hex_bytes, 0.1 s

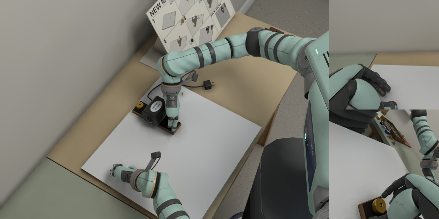R 29 1291 862, -1 100 -1, -5 -1 -100, 26, tips 13 13 105, 13 67 105, 6 37 62. L -123 1304 702, 0 78 63, 100 2 -3, 20, tips 12 -23 104, 17 -55 105, 4 -56 105. Base. Camera 1336, 0 82 58, 100 0 0

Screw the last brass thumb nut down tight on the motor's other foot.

800800800800800800A36800800800800800800800800800800800800800800800A2F800800800800800800800800800800800800
